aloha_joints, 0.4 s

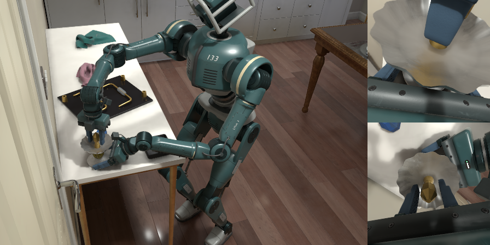R joints 88 13 -88 57 -92 90 -167, 585 -83 110, 0 0 -100, -53 85 0, 40. L joints 30 3 -41 81 -154 41 -5, 582 -82 15, 63 -60 -48, -69 -72 0, 94. Torso joints 375. Base. Camera 1119 964 1066, -55 -58 -60, -75 67 4
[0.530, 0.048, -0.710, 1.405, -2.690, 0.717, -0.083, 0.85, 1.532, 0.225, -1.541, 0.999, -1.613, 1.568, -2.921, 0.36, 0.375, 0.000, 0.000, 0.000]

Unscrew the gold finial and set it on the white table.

[0.528, 0.048, -0.713, 1.403, -2.692, 0.728, -0.082, 0.76, 1.535, 0.218, -1.545, 0.993, -1.615, 1.572, -2.946, 0.36, 0.375, 0.000, 0.000, 0.000]
